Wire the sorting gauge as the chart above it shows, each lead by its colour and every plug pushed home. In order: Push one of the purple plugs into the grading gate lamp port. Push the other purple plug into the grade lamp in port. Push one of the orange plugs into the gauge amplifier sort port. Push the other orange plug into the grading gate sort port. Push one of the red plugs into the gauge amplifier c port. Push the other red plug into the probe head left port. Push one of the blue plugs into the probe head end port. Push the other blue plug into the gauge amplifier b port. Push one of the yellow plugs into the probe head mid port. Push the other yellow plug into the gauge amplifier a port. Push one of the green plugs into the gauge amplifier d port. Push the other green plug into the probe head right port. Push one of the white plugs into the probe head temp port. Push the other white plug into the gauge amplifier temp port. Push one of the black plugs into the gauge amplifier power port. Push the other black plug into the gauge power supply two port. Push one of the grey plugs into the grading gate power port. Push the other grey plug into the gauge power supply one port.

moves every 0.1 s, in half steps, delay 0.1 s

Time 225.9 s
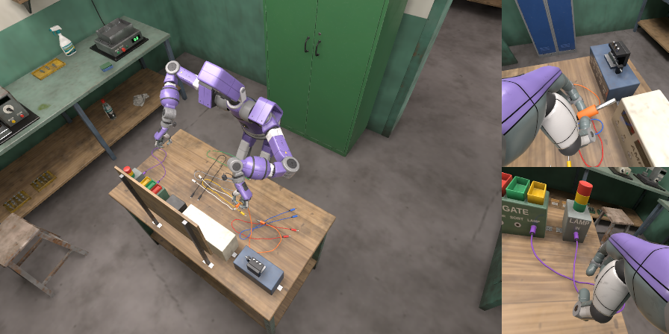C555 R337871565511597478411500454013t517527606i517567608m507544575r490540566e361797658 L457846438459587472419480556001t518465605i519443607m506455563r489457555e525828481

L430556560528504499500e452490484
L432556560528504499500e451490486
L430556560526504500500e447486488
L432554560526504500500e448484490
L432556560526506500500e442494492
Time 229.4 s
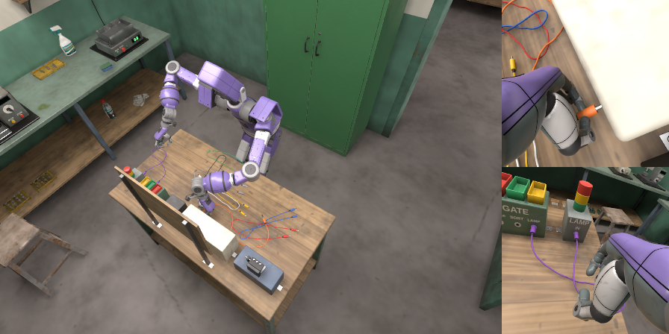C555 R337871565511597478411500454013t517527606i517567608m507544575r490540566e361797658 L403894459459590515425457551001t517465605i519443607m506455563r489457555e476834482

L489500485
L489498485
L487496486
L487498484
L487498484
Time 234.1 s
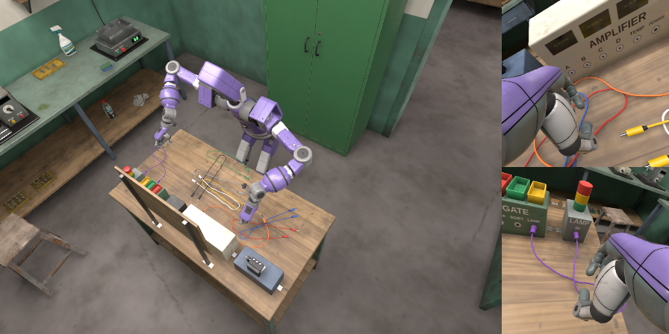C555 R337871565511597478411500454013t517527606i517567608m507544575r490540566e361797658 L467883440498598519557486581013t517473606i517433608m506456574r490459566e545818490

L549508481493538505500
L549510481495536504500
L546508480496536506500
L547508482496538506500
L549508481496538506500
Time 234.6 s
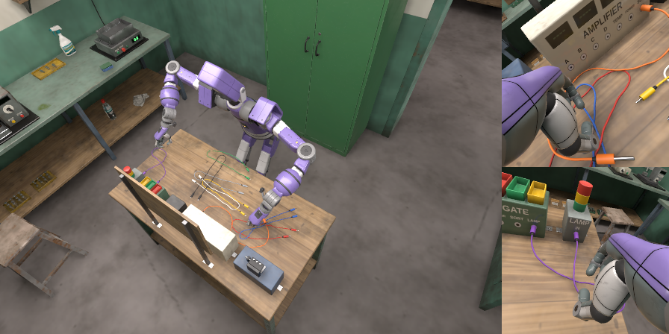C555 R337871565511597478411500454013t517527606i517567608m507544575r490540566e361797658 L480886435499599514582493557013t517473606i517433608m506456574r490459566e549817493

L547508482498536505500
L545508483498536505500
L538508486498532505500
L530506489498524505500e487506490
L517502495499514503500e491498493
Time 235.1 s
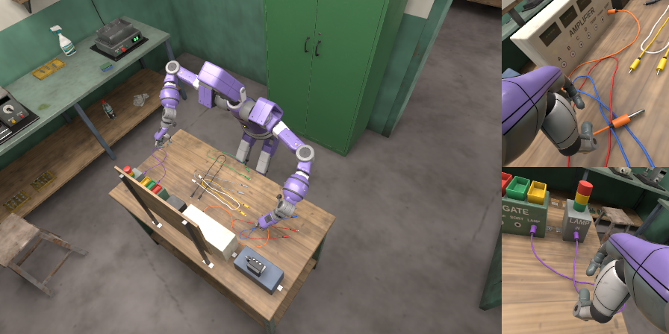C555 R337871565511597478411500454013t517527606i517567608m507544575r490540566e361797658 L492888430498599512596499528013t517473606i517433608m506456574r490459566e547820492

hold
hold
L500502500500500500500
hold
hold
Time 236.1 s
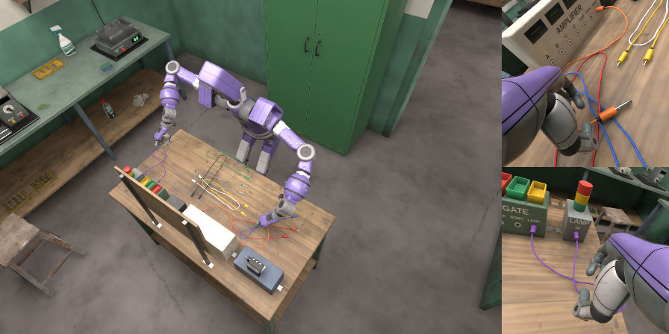C555 R337871565511597478411500454013t517527606i517567608m507544575r490540566e361797658 L492894435498600509596500527013t517473606i517433608m506456574r490459566e549819493

L494542522497494499500
L497530508
L499522503
hold
L501506502
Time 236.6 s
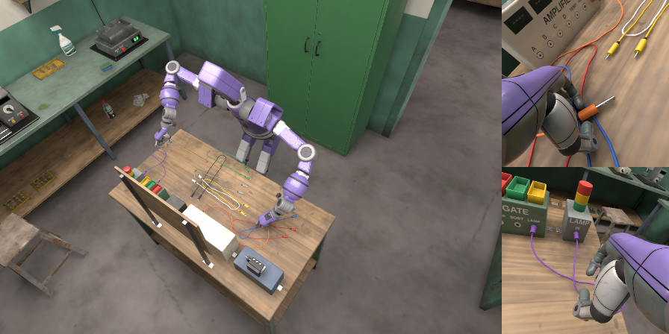C555 R337871565511597478411500454013t517527606i517567608m507544575r490540566e361797658 L491902439498600507595500531013t517473606i517434607m506456574r490459566e551819495

hold
hold
hold
Lt500497500i500502501
Lt500495500i500504500
hold
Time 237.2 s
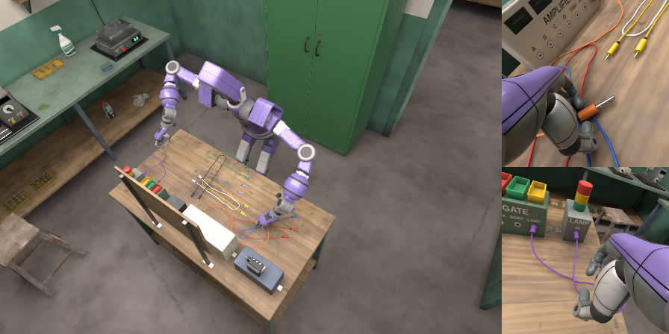C555 R337871565511597478411500454013t517527606i517567608m507544575r490540566e361797658 L491902439498600507595500531013t517473606i517434607m506456574r490459566e551820495

Lt500497500i501505500
Lt500498500
Li500504501
Lt500498500i500504501
Lt500498500i500502501
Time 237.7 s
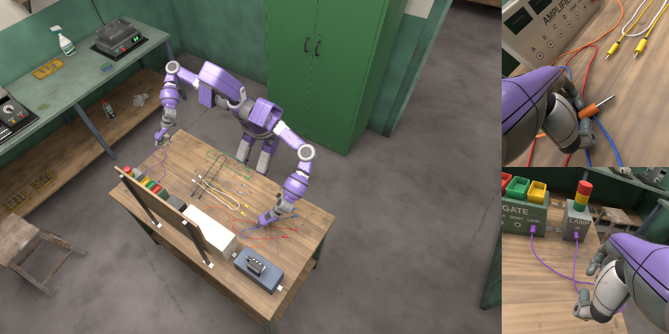C555 R337871565511597478411500454013t517527606i517567608m507544575r490540566e361797658 L491902439497600507595500531005t518467606i518438607m506456574r490459566e551820495

Lt500497500i500499500
Lt501498498i501504498
Lt501490494i502512494m500500498r500500498
Lt502484490i503518490m500500497r500500497
Lt502482490i504518490m500500497
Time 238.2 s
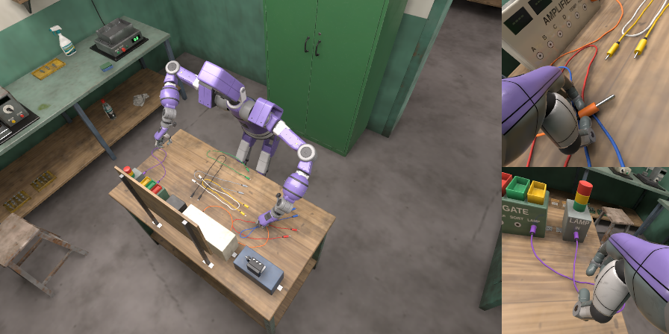C555 R337871565511597478411500454013t517527606i517567608m507544575r490540566e361797658 L491902439498600507595500531001t518465605i518440606m506456573r490459565e551820495

Lm500500497r500500497
L503502501m500500497r500500497
L502496499t503483490i504518490m500500497
L502488499m500500497r500500497
L503472497
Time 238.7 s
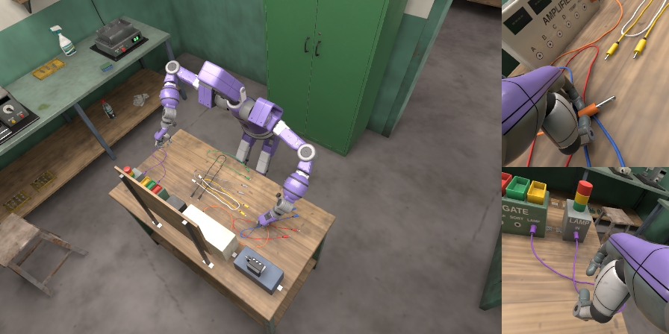C555 R337871565511597478411500454013t517527606i517567608m507544575r490540566e361797658 L491902439498600508595500530000t518464605i518441607m506456568r490459561e551819495

L503454497t502482489i504518488m500500497r500499497
L502442495
L501438493
L501444493m500499498r500499499
L501456493
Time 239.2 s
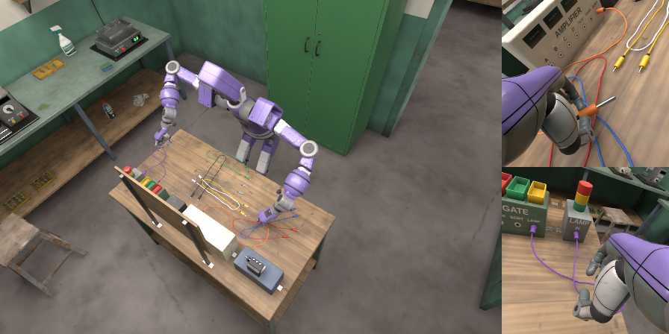C555 R337871565511597478411500454013t517527606i517567608m507544575r490540566e361797658 L491890438498600507595500530000t518464605i518442607m506456565r490458557e554815497

L500476496
hold
L500500500
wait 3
B500497498
B499492495
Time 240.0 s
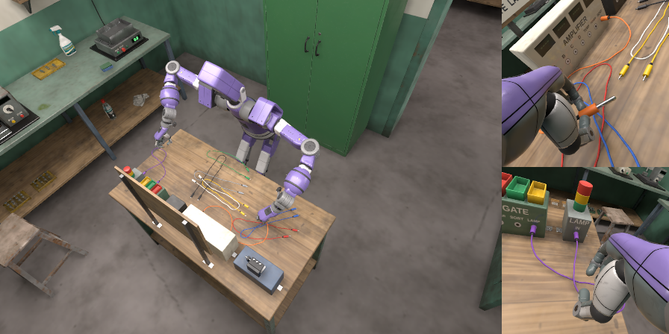C555 R337871565511597478411500454013t517527606i517567608m507544575r490540566e361797658 L492884437498600508595499530000t518463605i518442607m506455563r490458556e554814497

B498487491
B498481488
B497476485
B496472482
B496469480
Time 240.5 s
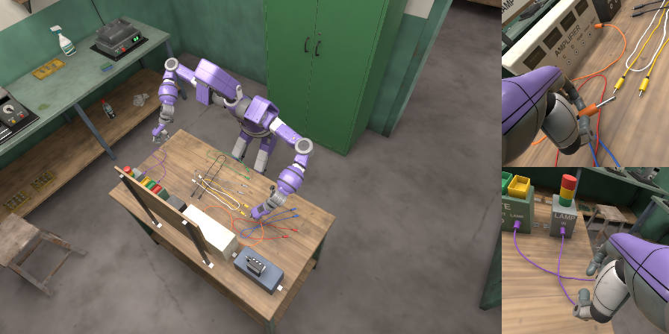C555 R331871575510597478410500457013t517527606i517567608m507544575r490540566e357797667 L481884442498600508596500527000t518463605i518442607m506455563r490458556e545814500

B496466479
B495464477
B495463476
B495464476
B496465478
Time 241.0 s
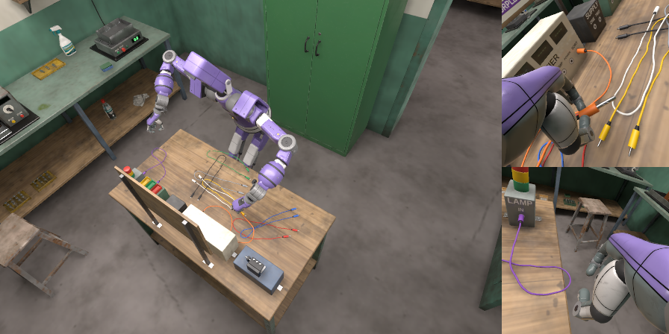C555 R317871601509597477407500465013t517527606i517567608m507544575r490540566e351797690 L455884455499600508598499519000t518463605i518442607m506455563r490458556e524814508

B496467479
B496470481
B496472482
B497476484
B498482488
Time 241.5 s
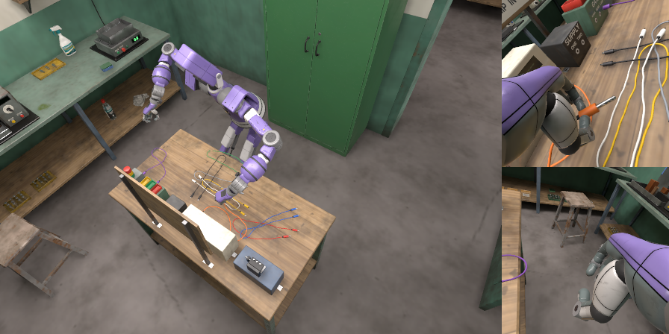C555 R306871625507597476404500472013t517527606i517567608m507544575r490540566e347797711 L433884470500600508599499512000t518463605i518442607m506455563r490458556e506814516

B499488492
B499494496
hold
hold
hold
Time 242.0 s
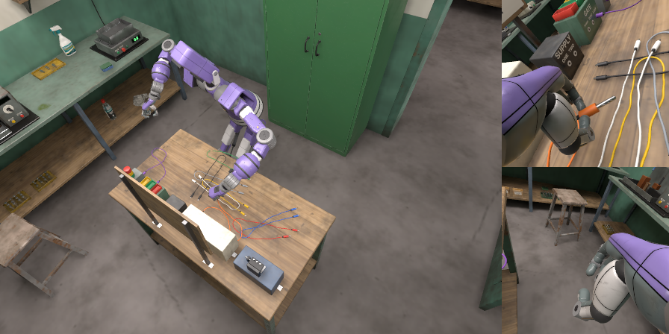C555 R302871633506597476403500474013t517527606i517567608m507544575r490540566e346797718 L425884475500600508600499509000t518463605i518442607m506455563r490458556e499814519

L500500500
hold
hold
hold
L490500507499490498500
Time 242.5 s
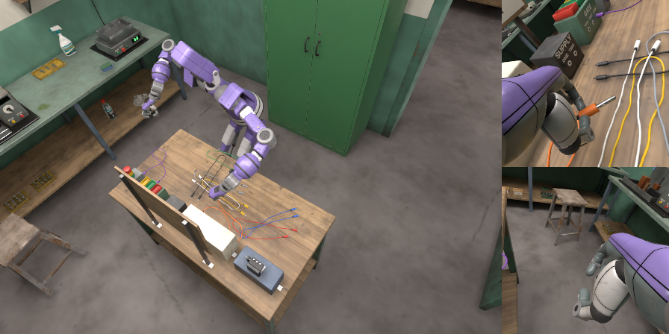C555 R303871633506597476403500474013t517527606i517567608m507544575r490540566e346797718 L425884475500600508600499509000t518463605i518442607m506455563r490458556e499814519

L480500513501480497500
L471500519502472495500
L465500524501466493500
L459500526501464493500
L459498526502462495500
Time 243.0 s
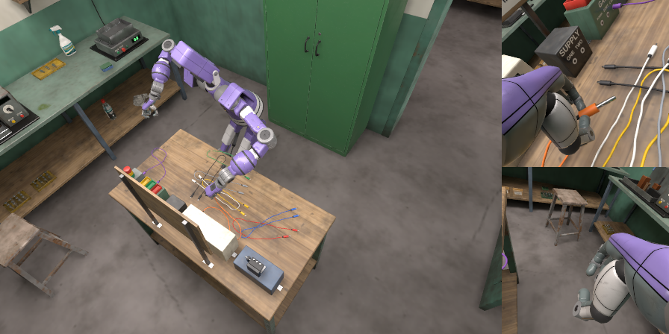C555 R303871633506597476403500474013t517527606i517567608m507544574r490540566e346797718 L419884479503600509595495531000t518463605i518442607m506455563r490458556e500814520

L459498526502462495500
L462500527502462495500
L461500525502462495500
L461498525503462497500
L459498526505462496500
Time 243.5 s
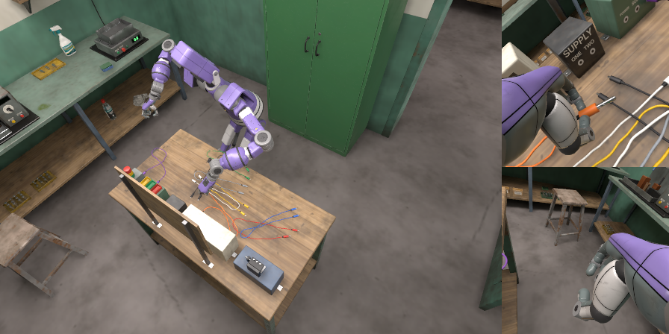C555 R303871633506597476403500474013t517527606i517567608m507544574r490540566e346797718 L408884486504599512578489561000t518463605i518442607m506455563r490458556e496816518

L459500526505462496500
L461500525505462496500
L460500528507462495500
L462500527507464495500
L461502525505464496500e445516484
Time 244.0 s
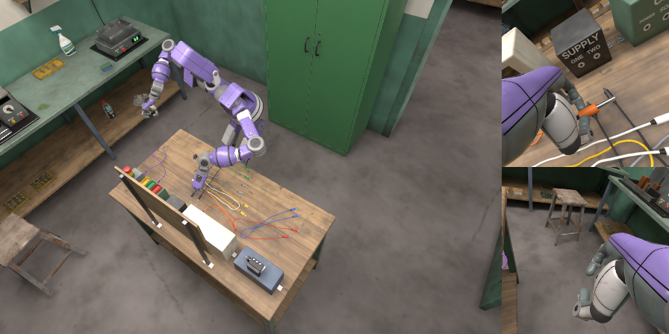C555 R303871633506597476403500474013t517527606i517567608m507544575r490540566e346797718 L397883494502598518552483584000t518463605i518442607m506455563r490458556e485821513

L461500525505464496500
L462500527506462498500
L460500528506462498500
L460500528507462497500
L460500528508464499500
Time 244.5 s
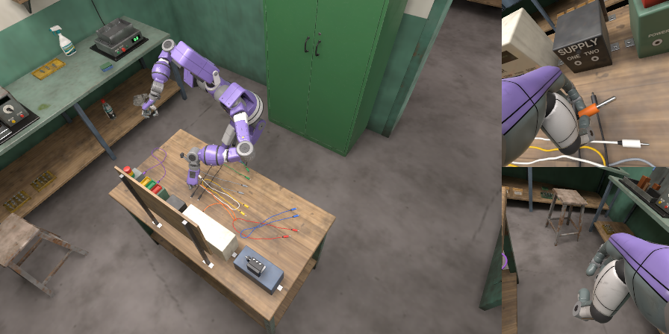C555 R303871633506597476403500474013t517527606i517567608m507544575r490540566e346797718 L387884501498597524520477595000t518463605i518442607m506455563r490458556e470826510

L461500525506464499500
L461500525506464499500
L462500527506464499500
L460500528506462499500e440510506
L460500528506462499500e440508508
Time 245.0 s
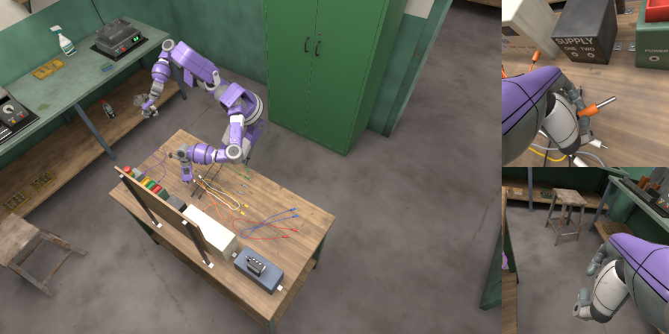C555 R303871633506597476403500474013t517527606i517567608m507544575r490540566e346797718 L376884509489595528487471595000t518463605i518442607m506455563r490458556e454831510

L460500528507464501500
L460502528505464502500
L460502528505462502500
L462500527505462502500
L462500527506464504500
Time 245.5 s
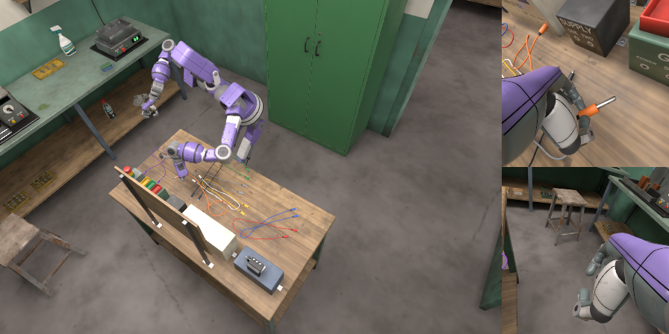C555 R303871633506597476403500474013t517527606i517567608m507544575r490540566e346797718 L364884516478594527456465583000t517463605i518442607m506455563r490458556e439834514

L460500528506464504500
L459500526506462504500
L458504524504462505500e455506522
L456516514504466505500
L454526504504472505500
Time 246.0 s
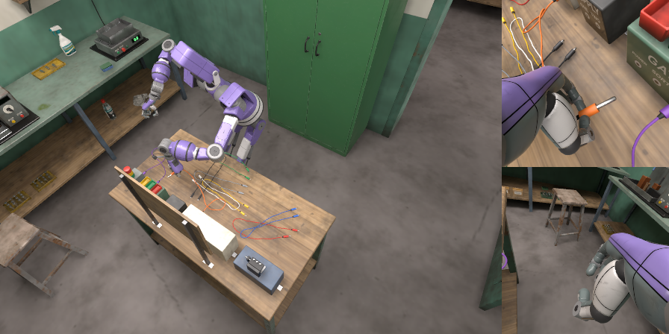C555 R303871633506597476403500474013t517527606i517567608m507544575r490540566e346797718 L353884522466591522432460561000t517463605i518442607m506455563r490458556e427838519

L464532492502482504500
L478530483
L490520487
L498506494
hold
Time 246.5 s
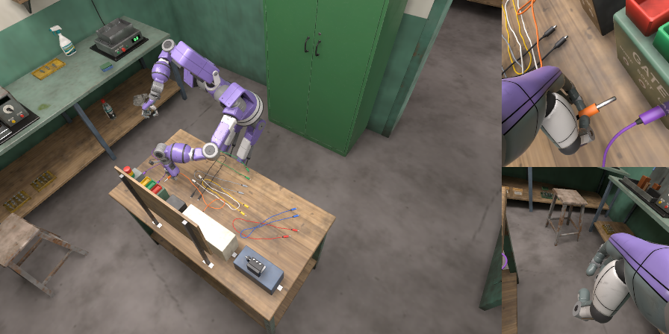C555 R303871633506597476403500474013t517527606i517567608m507544575r490540566e346797718 L346891520462590520427458553000t517463605i518442607m506455563r490458556e420840524

hold
L491506489
L484512478
L478514470500498500500
L477514466
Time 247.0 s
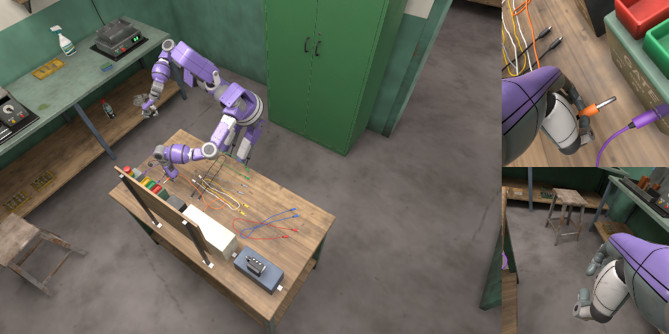C555 R303871633506597476403500474013t517527606i517567608m507544575r490540566e346797718 L345892518462590520427457553000t517463605i518442607m506455563r490458556e418839525

L479508472
L485502480498500501500
L490500487
L492500492
hold
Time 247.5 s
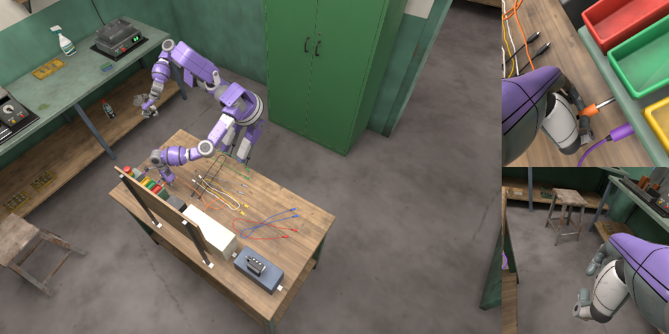C555 R303871633506597476403500474013t517527606i517567608m507544575r490540566e346797718 L340894511462590519426458553000t517463605i518442607m506455563r490458556e413837527

L499500498
hold
L500500500
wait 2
L496500495
L492500491
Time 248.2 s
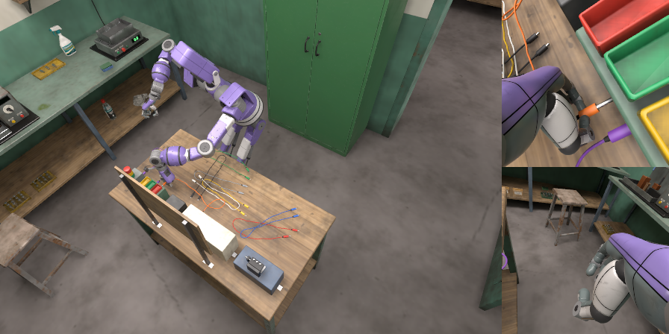C555 R303871633506597476403500474013t517527606i517567608m507544575r490540566e346797718 L339894511461590519426458553000t517463605i518442607m506455563r490458556e413837528

L490500487
L490500487
L488498483
L487498484
L489498485
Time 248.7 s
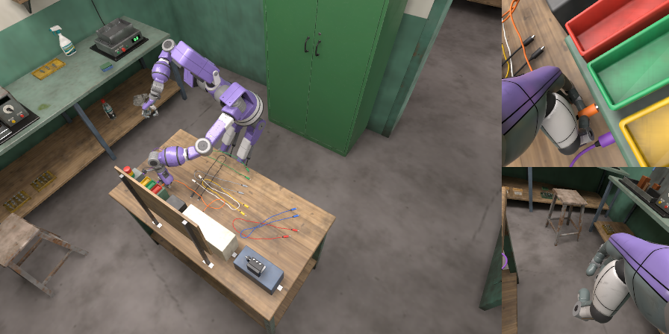C555 R303871633506597476403500474013t517527606i517567608m507544575r490540566e346797718 L337894508462590519426458553000t516463605i518442607m506455563r490458556e410836529

L489498485t505482489r500499499
L488498483
L487498484
L490498487
L493498490
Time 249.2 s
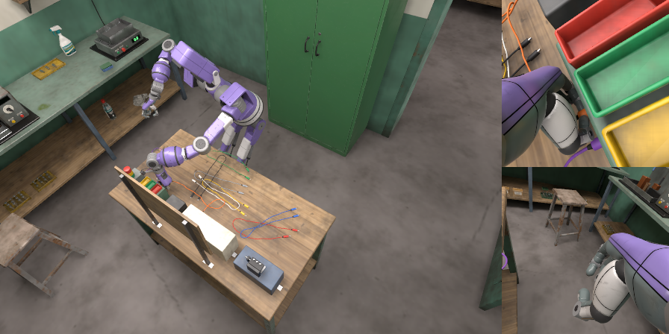C555 R303871633506597476403500474013t517527606i517567608m507544574r490540566e346797718 L335894506462590519426458552000t517463605i518441607m506455563r490457555e407834531

hold
hold
R512504477500496500500i500499500 L496498495500500500500t503486493i503515492
R526508454503492501500t500503499i500497498m500500499r500500499 L498500496t501495498i501506498
R538514431503486501500t501500500i500499500m499500500r501500500 L499500498t500501500i500501500
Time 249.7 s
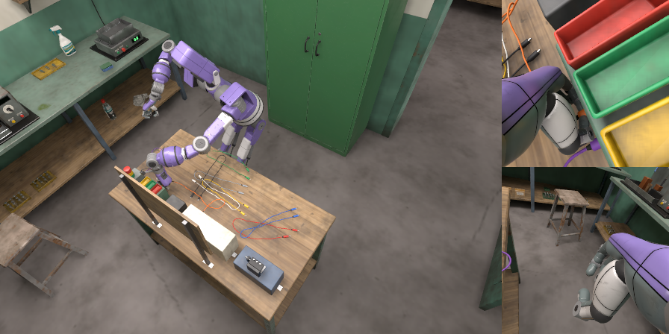C555 R305872631506597476404500472013t517527606i517566608m507544574r490540566e345799718 L335894506462590519426458552000t517463605i518441608m506455563r490457555e406834532

R546516419503484501500t500501500r500500501 Lt500501500i500499500
R549516416503484501500r500500501 L498500501t500501499i500499499
R552516413504484500500 L500498500t501502500i500498499
R548514414503484501500e475610421 L507488501t500506501i499495499m500500502r500501502
R550514413503482501500 L516476502t500507501i499494500m500501506r500501505
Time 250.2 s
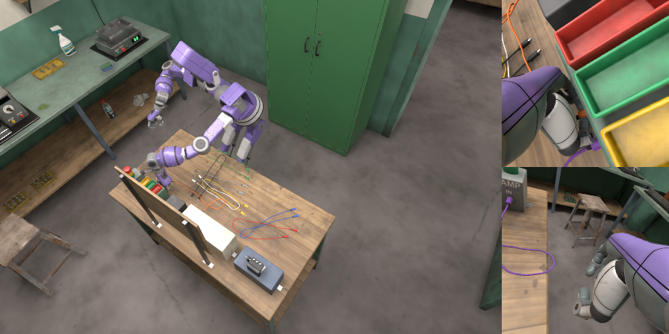C555 R316875612509598480408500461011t517529606i517566608m506544574r490540567e337830707 L335894506462590519426458553004t516466605i518439608m506455563r490457555e407834531

R552514414503482503500 L530464513m500500506r500501505e536494467
R552516414503484503500 L542458526t501502500i500498500m500500506r500501505
R552516414503484501500 L557454541502502499500m500500505r500501505
R552516413503482501500 L572458545501506497500m500501505r500501504
R551514415503484501500 L582466524496516495500r500501503
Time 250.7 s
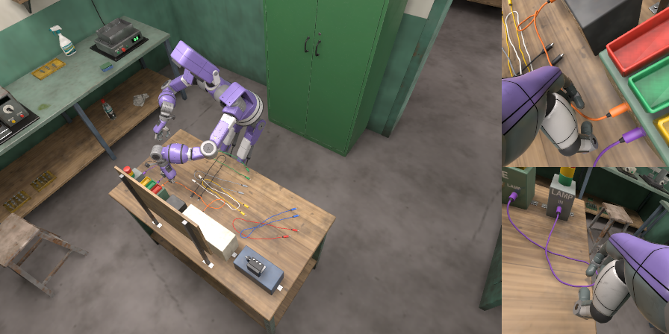C555 R331880586510598485416500445011t517529606i517566608m506544574r490540567e333851682 L346883512462590519427458553013t517472606i517433608m506456572r490459563e418834523

R551516417501484502500 L590472496493524494500r500501502e583482456
R552516414502482504500 L596478474493530494500e592462452
R551514415502484504500e510516411 L593482464493534494500
R552514414503484501500e513510409 L594482460491536493500
R551514415503484501500e518508414 L594484460489536496500
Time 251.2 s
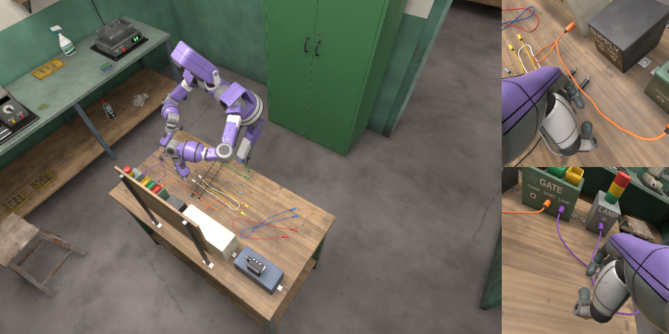C555 R345884564510599489426500433011t517529606i517566608m506544574r490540567e335859657 L371876509470593520441465573013t517472606i517433608m506457574r490460566e441830512

R551516415501482502500e524506418 L591484459488534498500
R550514418501484502500e525502422 L589484460488534498500
R542512430501486502500 L586484463488534498500
R532508447499490503500 L580486468488534498500
R518504471499494503500 L567488478489534500500
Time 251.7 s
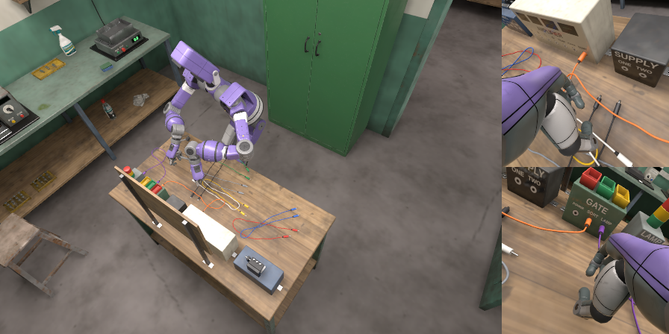C555 R357888543510599493436501423011t517529606i517566608m506544574r490540567e341860635 L395872498478596518467475591013t517472606i517433608m506457574r490460566e470823509

L551494487489534500500
L538496497488534503500
L528498503488534503500
R500500500 L524500505489534505500
L522500506489534505500
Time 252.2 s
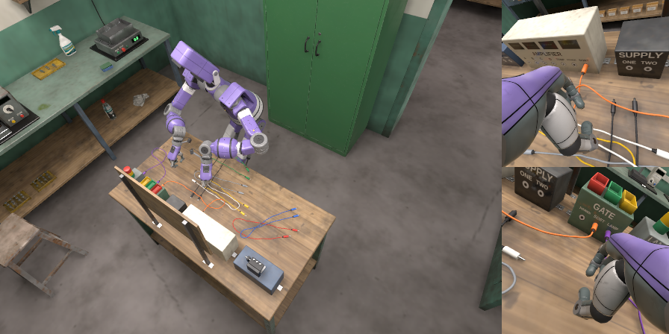C555 R359888541509599492438500422011t517529606i517566608m506544574r490540567e343860632 L406871496482597514498486599013t517472606i517433608m506457574r490460566e489817514

L522500506490534507500
L522500506492534506500
L523500508492534508500
L520500507492532508500
L518500506492528508500
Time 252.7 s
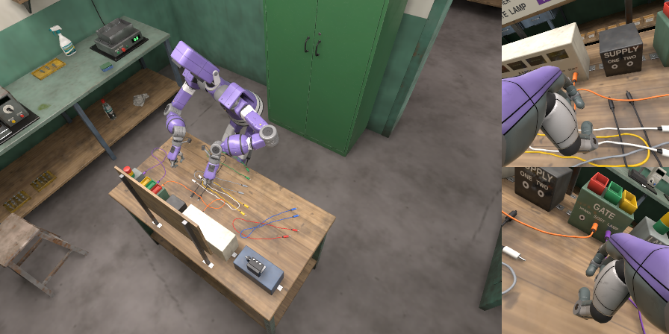C555 R359888541509599492438500422011t517529606i517566608m506544574r490540567e343860632 L412871498480597511530495595013t517472606i517433608m506457574r490460566e503811522

L515500504494522507500
L509498501497512503500
hold
hold
hold
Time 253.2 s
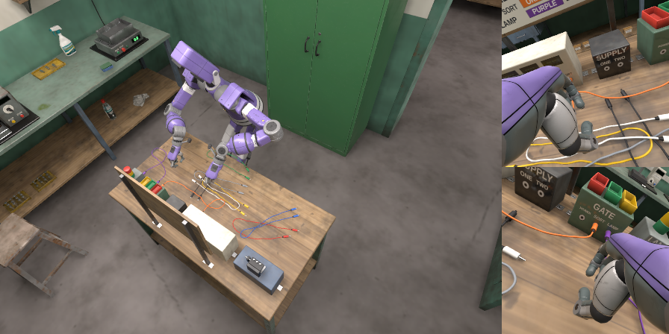C555 R359888541509599492438500422011t517529606i517566608m506544574r490540567e343860632 L415871498478597510543500590013t517472606i517433608m506457574r490460566e509807526

hold
B500501501
B500504502
L500502500 B500506503
B500509504
B500512505
B500514506
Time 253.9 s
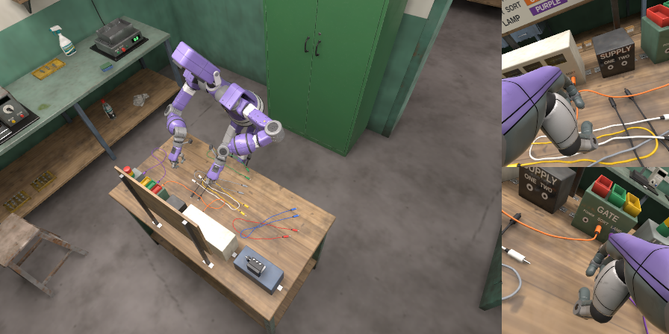C555 R361888538509599492438500421011t517529606i517566608m506544574r490540567e345860629 L417871496478597510542500591013t517472606i517433608m506457574r490460566e511807525

B500516507
B500518509
B500520510
B500523510
B500526511
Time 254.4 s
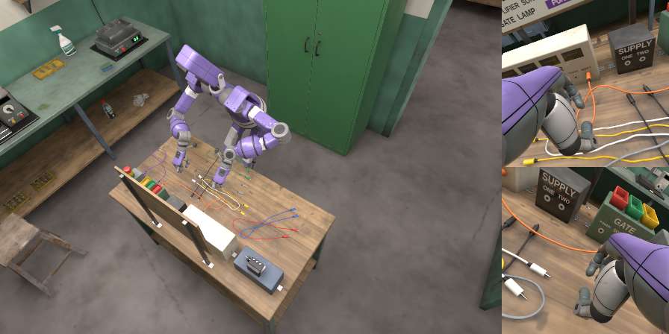C555 R368888530509599493440500420011t517529606i517566608m506544574r490540567e350860620 L426871490478597510539500592013t517472606i517433608m506457574r490460566e520807520

B500527512
B499528514
B499530515
B500532515
B500534515
